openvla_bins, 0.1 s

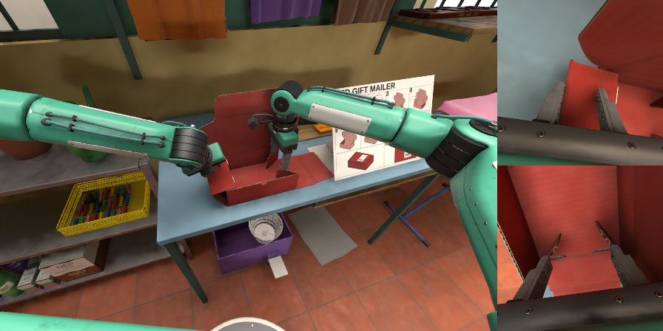R 101 -26 656, 0 71 70, -31 -67 68, 76. L -120 3 622, 3 19 98, 92 -39 5, 41. Base. Head 4 44. Camera 517, 0 -72 -69

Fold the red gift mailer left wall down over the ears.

128 128 128 128 128 128 178 127 129 128 126 123 131 55 128 128 128 128 128
